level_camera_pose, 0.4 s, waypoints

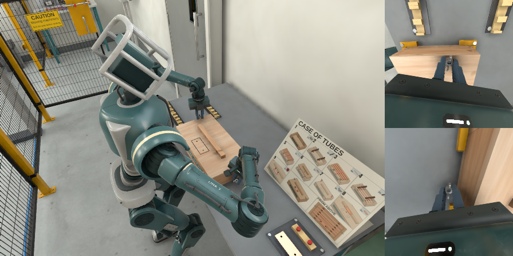R 132 901 650, -14 98 14, -68 -20 71, 16. L -25 831 1046, -1 100 1, 98 1 18, 17. Base. Camera 941, -5 66 75, 100 8 0
R533725413486598514432480571016 L494708511499600501598501518017 B500500500

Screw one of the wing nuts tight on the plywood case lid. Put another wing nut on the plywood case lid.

R532704416490599509431486571009 L494708511499600501598501518008
